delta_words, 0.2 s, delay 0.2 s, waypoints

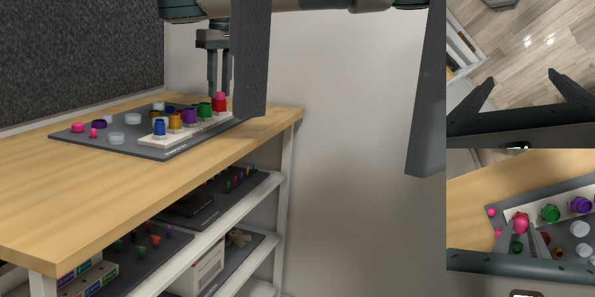R -2 261 1328, 0 100 0, -78 0 -62, 32. L 64 74 298, 0 100 0, 62 0 -79, 128. Base. Camera 341, 1 30 95, 100 -3 0

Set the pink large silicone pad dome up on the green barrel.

R up 4 tipaway 0 open 14 L near 1 tipaway 0 B500500501
